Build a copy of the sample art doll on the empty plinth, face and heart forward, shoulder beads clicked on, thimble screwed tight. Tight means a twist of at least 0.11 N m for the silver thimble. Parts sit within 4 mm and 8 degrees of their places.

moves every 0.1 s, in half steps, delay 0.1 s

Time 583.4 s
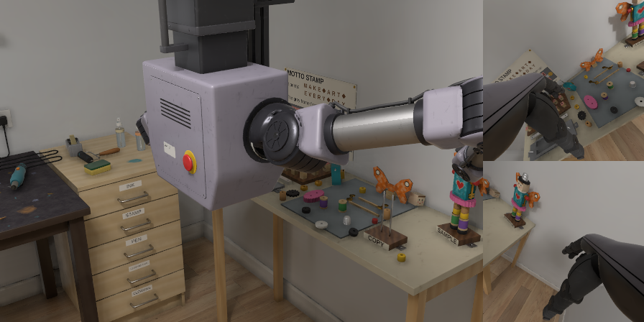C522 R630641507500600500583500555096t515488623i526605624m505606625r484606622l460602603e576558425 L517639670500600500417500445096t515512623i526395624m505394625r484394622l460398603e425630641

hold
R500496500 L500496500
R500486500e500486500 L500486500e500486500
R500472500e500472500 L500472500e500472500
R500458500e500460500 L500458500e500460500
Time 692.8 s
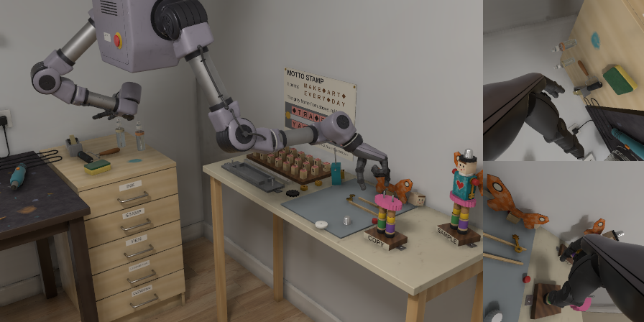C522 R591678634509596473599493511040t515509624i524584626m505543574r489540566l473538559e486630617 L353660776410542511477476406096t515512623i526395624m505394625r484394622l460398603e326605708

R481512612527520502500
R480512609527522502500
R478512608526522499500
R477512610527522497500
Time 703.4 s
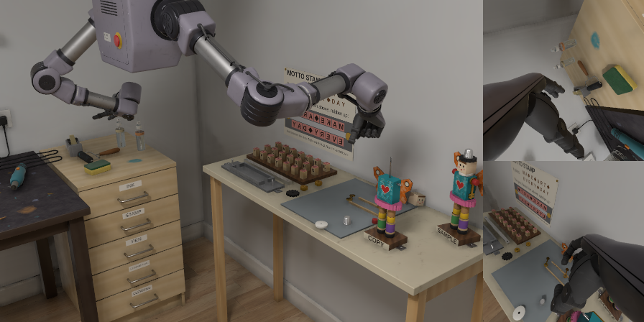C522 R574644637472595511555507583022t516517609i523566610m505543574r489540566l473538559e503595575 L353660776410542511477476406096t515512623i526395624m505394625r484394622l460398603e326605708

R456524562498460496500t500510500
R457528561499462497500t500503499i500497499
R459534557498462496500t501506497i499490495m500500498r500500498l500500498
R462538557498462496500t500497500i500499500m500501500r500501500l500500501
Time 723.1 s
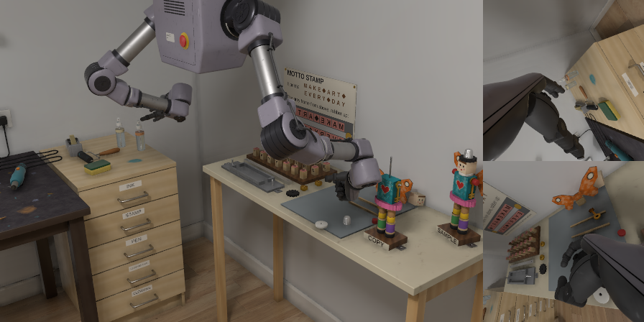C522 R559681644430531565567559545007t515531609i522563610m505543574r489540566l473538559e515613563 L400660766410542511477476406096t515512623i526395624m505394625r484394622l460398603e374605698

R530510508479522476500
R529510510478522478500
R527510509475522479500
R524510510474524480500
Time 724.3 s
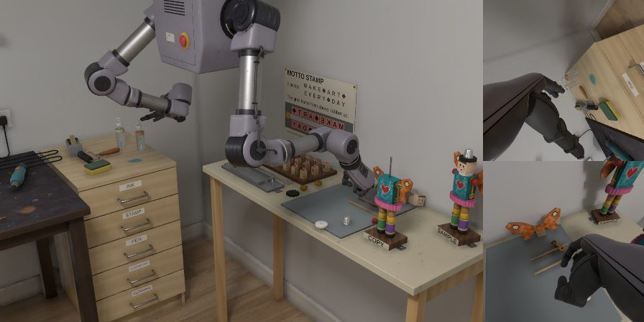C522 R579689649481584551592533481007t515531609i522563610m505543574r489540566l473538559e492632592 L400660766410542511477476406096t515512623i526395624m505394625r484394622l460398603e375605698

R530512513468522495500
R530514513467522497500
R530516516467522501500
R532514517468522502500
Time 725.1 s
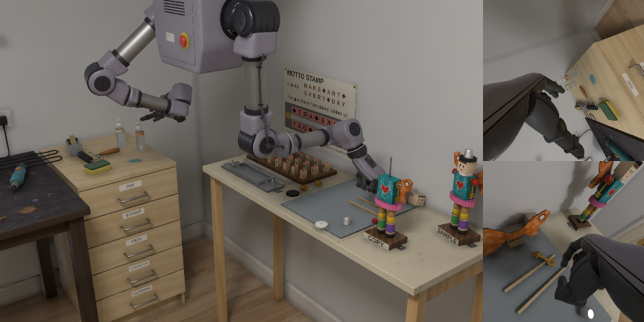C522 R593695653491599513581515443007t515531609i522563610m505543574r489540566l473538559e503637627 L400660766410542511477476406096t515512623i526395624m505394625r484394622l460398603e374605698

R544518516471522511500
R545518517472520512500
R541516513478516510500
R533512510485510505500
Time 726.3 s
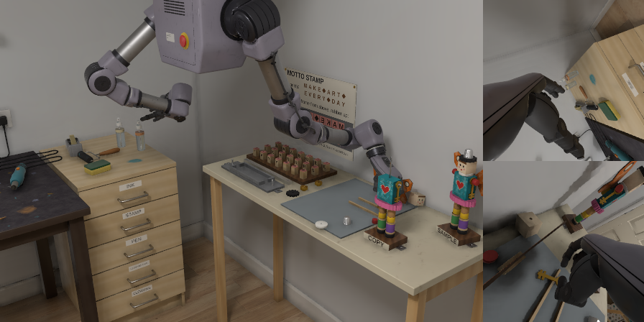C522 R606702657481597488566504425007t515531609i522563610m505543574r489540566l473538559e529629646 L400660766410542511477476406096t515512623i526395624m505394625r484394622l460398603e374605698

R493536496500502500500
R495528497
R497522498
R498510499
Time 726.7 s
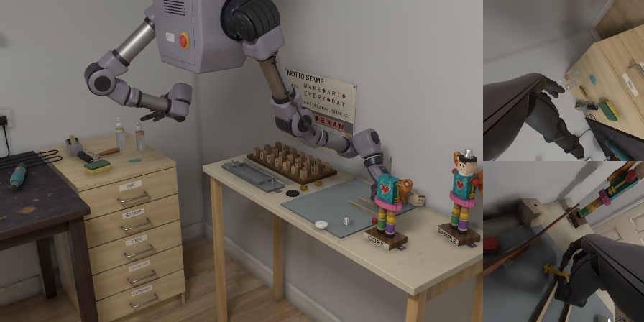C522 R604710656481597488566504425007t515531609i522563610m505543574r489540566l473538559e531628647 L400660766410542511477476406096t515512623i526395624m505394625r484394622l460398603e374605698

Ri500500499
hold
hold
Rt500501500i500498500
Rt500504500i500495500
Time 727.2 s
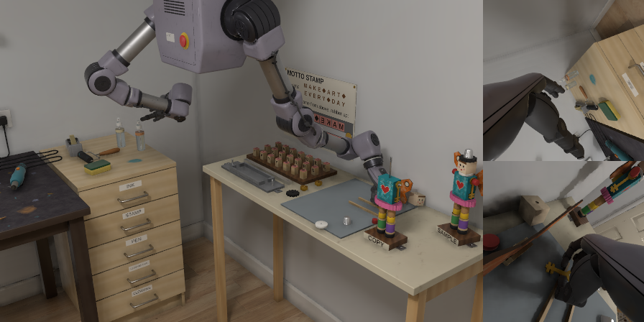C522 R604711656481597488566504425007t516531608i522562609m505543574r489540566l473538559e531628647 L400660766410542511477476406096t515512623i526395624m505394625r484394622l460398603e374605698

hold
Ri500495500
R500502500t500502500i500495500
Rt500502500i500495500
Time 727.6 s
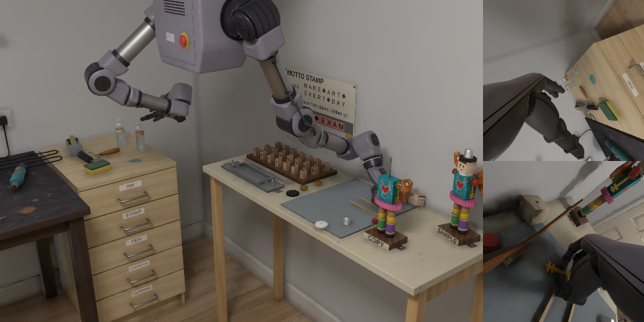C522 R604711656481597488566504425000t516535608i522556609m505543574r489540566l473538559e531628647 L400660766410542511477476406096t515512623i526395624m505394625r484394622l460398603e374605698

Rt500503501i500495500
Rt500503501i500496500
Rt500499500i500499499
Rt501502498i500497497m500500499r500500499l500500499
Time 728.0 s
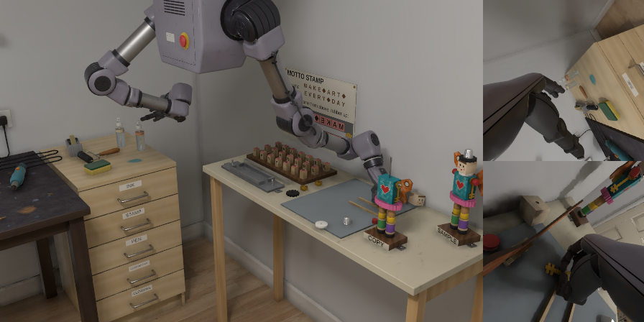C522 R604711656481597488566504425000t515536608i521552610m505543574r489540566l473538559e531628647 L400660766410542511477476406096t515512623i526395624m505394625r484394622l460398603e374605698

Rm500500497r500500497l500500497
Rt501504499i500496498
R500496500m500500497r500500497l500500498
R502488501m500500497r500500497l500501498
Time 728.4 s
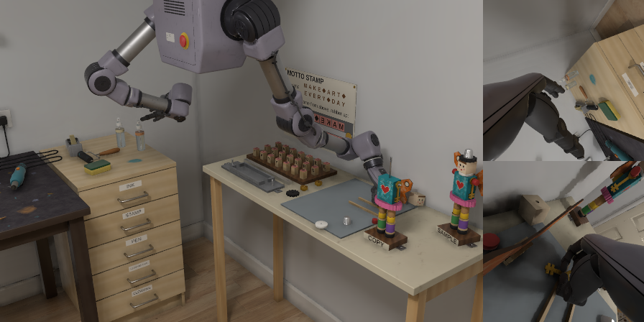C522 R604711656481597488566504425000t516536607i521552609m505543571r489540563l473538556e531628647 L400660766410542511477476406096t515512623i526395624m505394625r484394622l460398603e374605698

R503484502
R505480503t501504498i500496498m500501498r500501498l500501498
R505474503t501505498m500501498r500501498
R505472503
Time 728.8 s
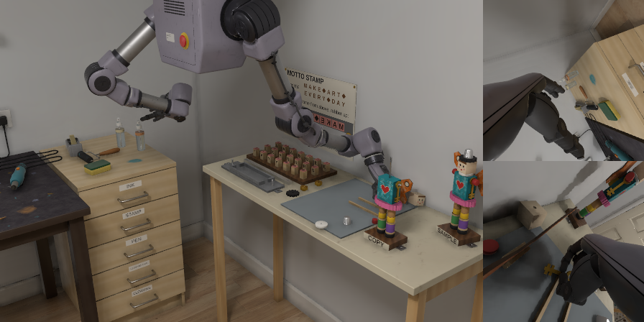C522 R605707656481597488566504425000t516537608i521551609m505544568r489541560l473539554e530629646 L400660766410542511477476406096t515512623i526395624m505394625r484394622l460398603e374605698

Rt501507497i500495497m500500497r500501498l500501498
R500494500
Rm500500497r500501498l500501498
hold
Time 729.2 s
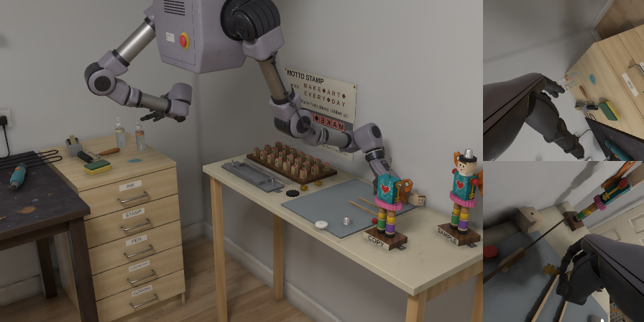C522 R605704656481597488566504425000t516537608i521551609m505544565r488542558l472540552e529629646 L400660766410542511477476406096t515512623i526395624m505394625r484394622l460398603e374605698

hold
Rm500501499r500501499l500500499
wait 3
R504486493501498498500
R504476486502496497500
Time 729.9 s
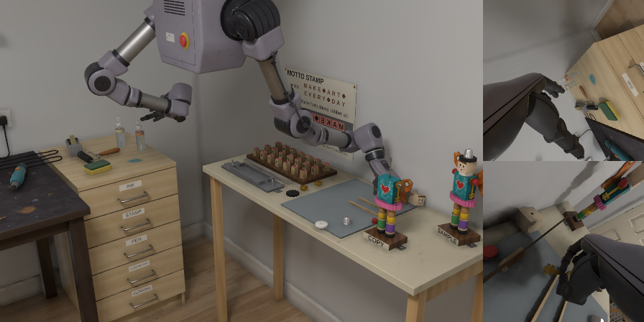C522 R605704656481597488566504425000t516537608i521551609m505545563r488543556l472540551e529629646 L400660766410542511477476406096t515512623i526395624m505394625r484394622l460398603e374605698

R502486478505494496500
R496506475505494496500
R497510482504496498500
hold
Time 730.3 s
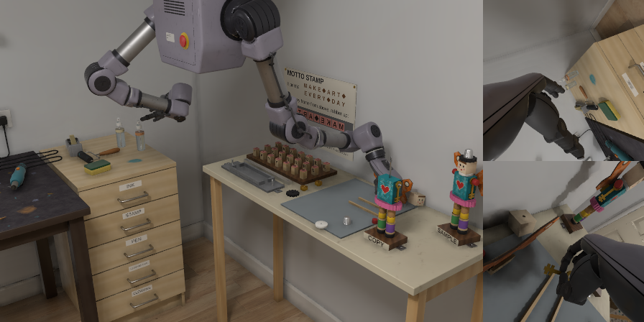C522 R606702652484598490569504427000t516537608i521551609m505545563r488543556l472540551e525632641 L400660766410542511477476406096t515512623i526395624m505394625r484394622l460398603e374605698

hold
R500500500
hold
B496507500
B490520499
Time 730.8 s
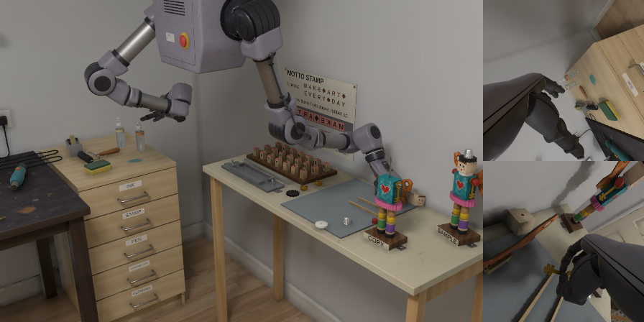C522 R606702652484598491569504428000t516537608i521551609m505545563r488543556l472540551e524632640 L400660766410542511477476406096t515512623i526395624m505394625r484394622l460398603e374605698

B483535499
B478546499
Rt501507496i500495498r500500499 B475551499
B474552498
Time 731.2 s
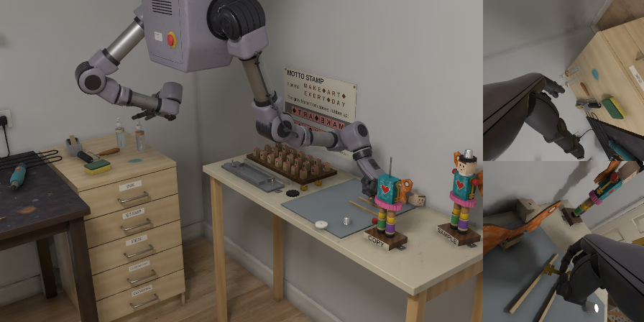C522 R591703660484598491569505427000t516537608i521551609m505545563r488543556l472540551e507632650 L386660774410542511477476406096t515512623i526395624m505394625r484394622l460398603e358605708

B476548499
B481538499
B488525499
B495511500
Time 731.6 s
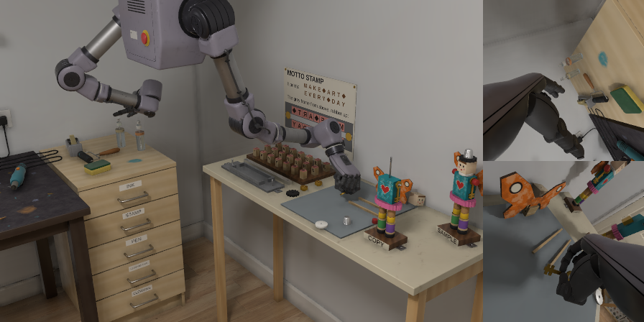C522 R574703669484598491568505427000t515537608i521551609m505545563r488543555l472540551e493632658 L369660784410542511477476406096t515512623i526395624m505394625r484394622l460398603e344605716

hold
hold
hold
hold
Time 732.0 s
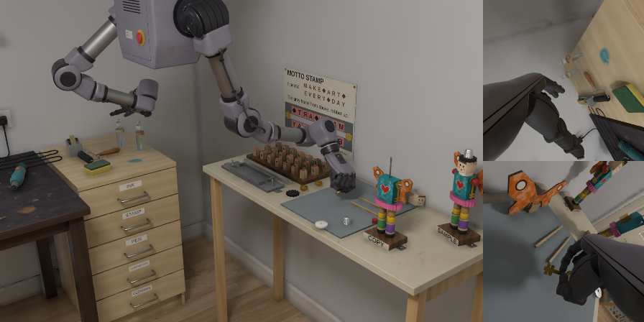C522 R572702670484598491568504427000t515537608i521551609m505545563r488543555l472540551e491632659 L367660786410542511477476406096t515512623i526395624m505394625r484394622l460398603e341605718

hold
R493502480502494497500
R482504459505488491500
R473510435511480486500
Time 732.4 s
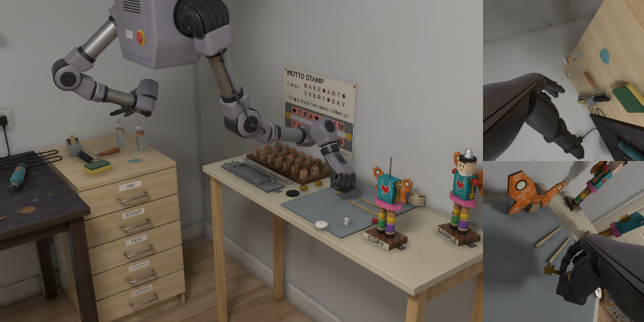C522 R572702670485598491570504428000t515537608i521551609m505545563r488543555l472540551e490633658 L367660786410542511477476406096t515512623i526395624m505394625r484394622l460398603e341605718

R475514432514474480500
R478514436512476484500
R480512447510480487500
R489506471
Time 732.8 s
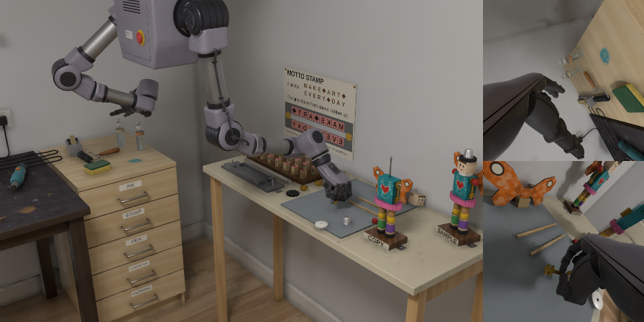C522 R567705656497600497580501440000t515537608i521551609m505545563r488543555l472540551e475637641 L367660786410542511477476406096t515512623i526395624m505394625r484394622l460398603e341605718

hold
hold
R500500500500500500500
hold
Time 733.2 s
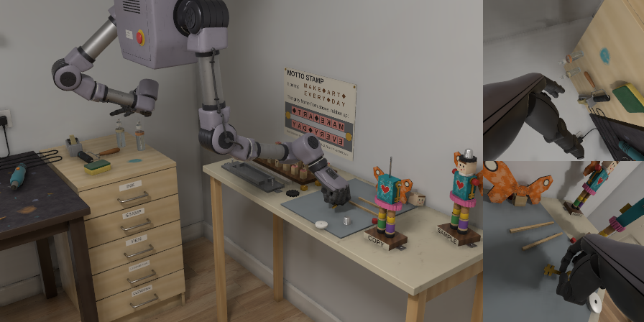C522 R566706653500600500583500444000t515537608i521551609m505545563r488543555l472540551e472637635 L367660786410542511477476406096t515512623i526395624m505394625r484394622l460398603e341605718

R500502500498502499500t501508496i500496499
R502506501496504495500
R502514501
R500518500
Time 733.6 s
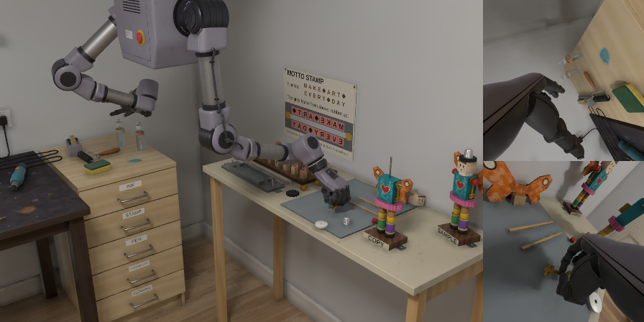C522 R566706653501600499582498443000t515537608i521551610m505545563r488543555l472540551e472637636 L367660786410542511477476406096t515512623i526395624m505394625r484394622l460398603e341605718

R500518500
R500518500
hold
R500504500
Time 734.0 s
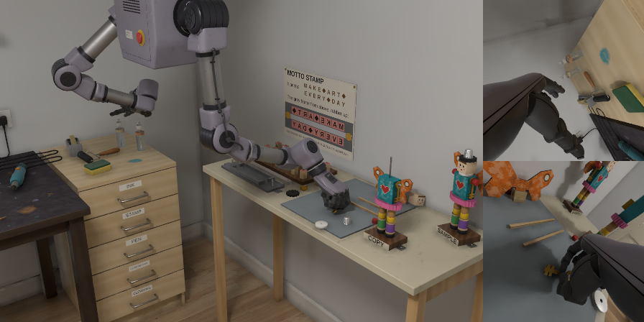C522 R566710653502600498582497443000t515537608i521551610m505545563r488543555l472540551e473637637 L367660786410542511477476406096t515512623i526395624m505394625r484394622l460398603e341605718

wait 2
Rt501504498i500498499
Rt501500500i500499500
Rt500499500i500501500
hold
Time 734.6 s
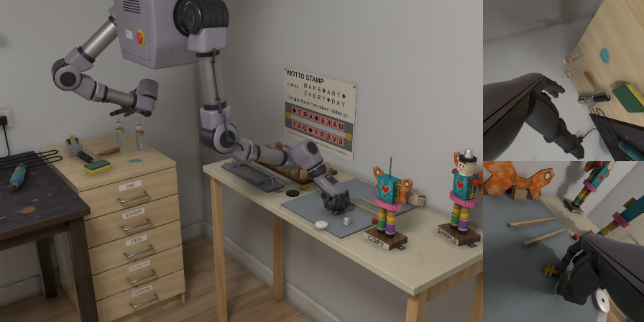C522 R566711653502600498582497443000t515537609i521551610m505545563r488543555l472540551e473637637 L367660786410542511477476406096t515512623i526395624m505394625r484394622l460398603e341605718

Rt500499500i500502500
Rt500498500i500502500
Rt500495500i501505500m500500501r500500501
R500496500t500493500i501510500m500499505r500498505l500499504
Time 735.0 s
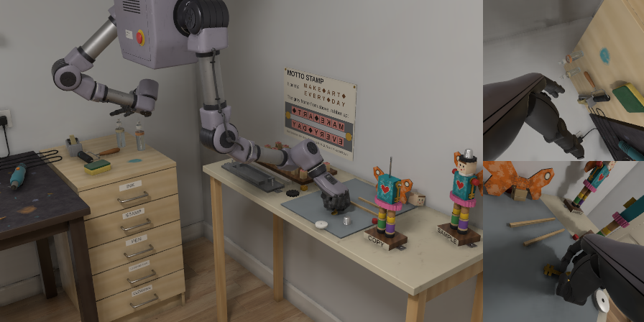C522 R566711653502600498582497443000t515535609i521553610m505545563r488543555l472540551e473637637 L367660786410542511477476406096t515512623i526395624m505394625r484394622l460398603e341605718

R500480500501496503500t500495500i501508500m500499506r500499505l501497505
R500464500501492503500t500498500m500500506r500499505l501498506
R500460500502488504500t500501500m500500506r500499505l500499505
R500466500502486504500m500499505r500499505
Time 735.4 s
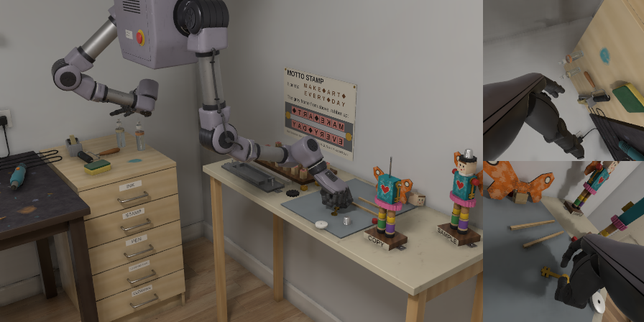C522 R566707653501600499584498445009t515529609i522562610m505544569r488542561l473538556e472637636 L367660786410542511477476406096t515512623i526395624m505394625r484394622l460398603e341605718

R500482500r500499504l500500502
R500492500500496500500m500500502
hold
hold
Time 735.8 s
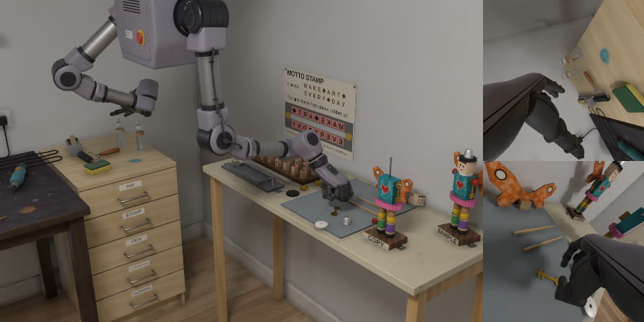C522 R566702653499600500587500451007t515531609i522562610m505543574r489540566l473538559e471637633 L367660786410542511477476406096t515512623i526395624m505394625r484394622l460398603e341605718

R500516500500506500500
R498530499502512501500
R498538499503510499500
R500538500501506498500
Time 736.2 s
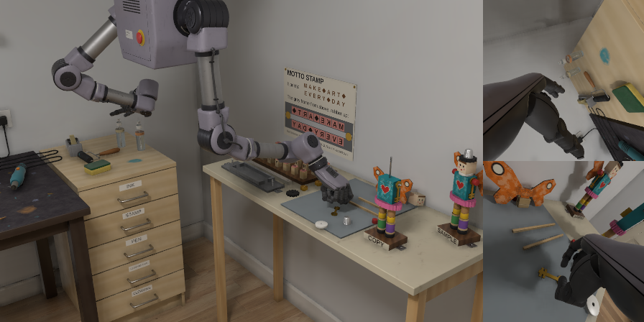C522 R565705653499600500585501448007t515531609i522562610m505544574r489540566l473538559e471637634 L367660786410542511477476406096t515512623i526395624m505394625r484394622l460398603e341605718

R500532500
R500524500
R501512498
R500504500
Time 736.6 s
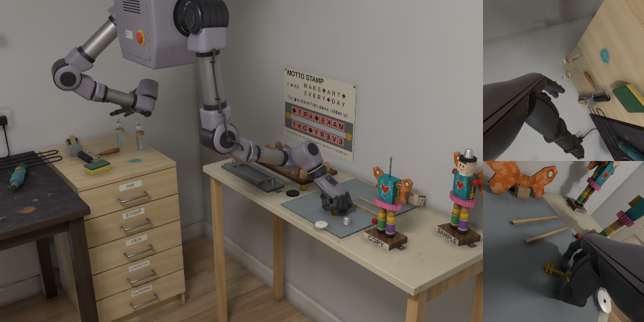C522 R565713653500600500584500445007t515531608i522562610m505544574r489540566l473538559e473637636 L367660786410542511477476406096t515512623i526395624m505394625r484394622l460398603e341605718

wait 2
Rt501503500i500496500
Rt500504500i499495500
Rt500504500
Rt500503500i500495500
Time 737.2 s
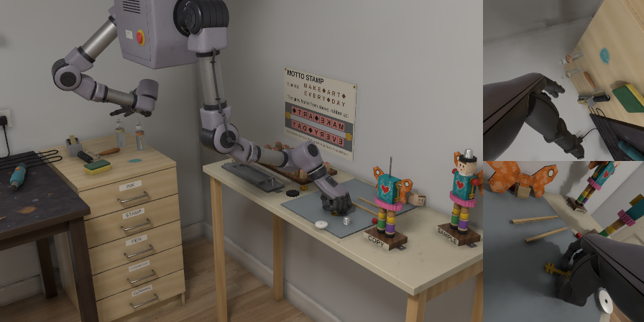C522 R565713653500600500584500445003t516533608i522559610m505544574r489540566l473538559e473637636 L367660786410542511477476406096t515512623i526395624m505394625r484394622l460398603e341605718

Rt500503500i499495500
Ri499495500
Rt500503500i500495500
Rt500500499i500499500
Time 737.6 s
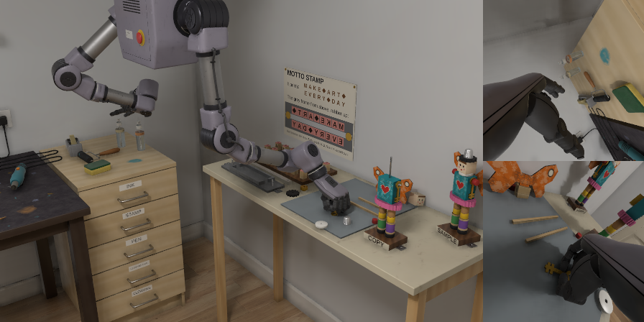C522 R565713653500600500584500445000t515536608i521553610m505544574r489540566l473538559e473637636 L367660786410542511477476406096t515512623i526395624m505394625r484394622l460398603e341605718

Rt501502499i500498498m500500498r500500499l500500499
Rt501503498i500497497m500500497r500500497l500500498
Rt501504499i500496498m500500497l500500497
R500500500m500500497r500500497
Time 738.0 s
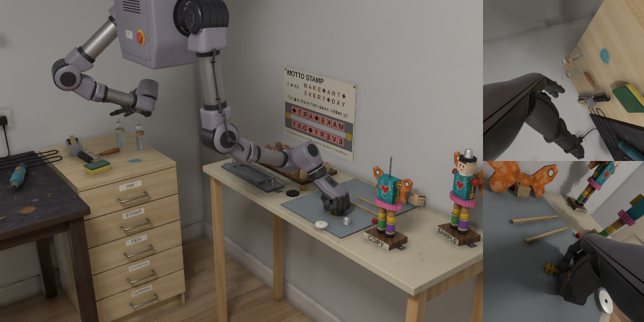C522 R565713653500600500584500445000t515536608i521552609m505544573r489540565l473538558e473637636 L367660786410542511477476406096t515512623i526395624m505394625r484394622l460398603e341605718

R500496500m500500497r500500497l500500498
R500490500m500500497l500501498
R500482500t501504498i500495497r500501498
R500478500t501505498i500495497m500500498r500501498l500501498
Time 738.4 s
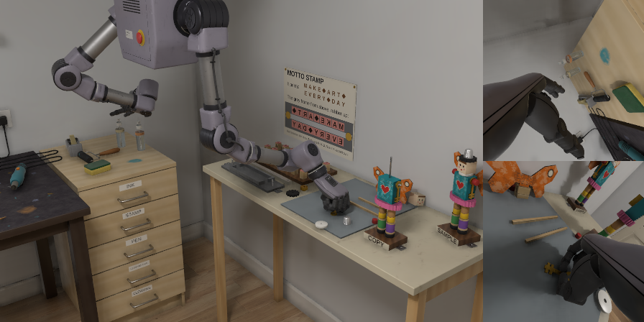C522 R565712653500600500584500445000t516537608i521552610m505544569r489540561l473538555e473637636 L367660786410542511477476406096t515512623i526395624m505394625r484394622l460398603e341605718

R500474500t501506497i500494496m500500497r500501498
R500474500
R502482501t501507497i500493496m500500497r500501498l500501498
R500492500
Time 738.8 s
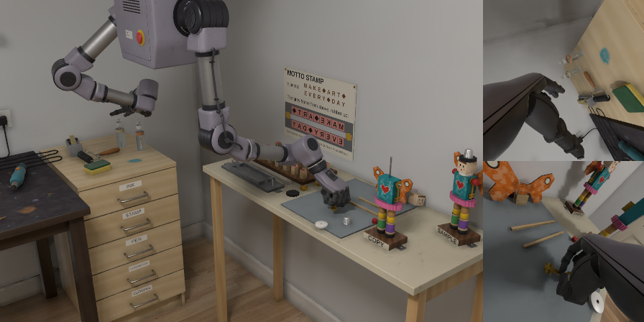C522 R565706653500600500584500445000t515537608i521552610m505544565r488542559l473539553e472637635 L367660786410542511477476406096t515512623i526395624m505394625r484394622l460398603e341605718

hold
Rm500501499r500501498l500501499
R501500498499500502500
R506490494494496503500
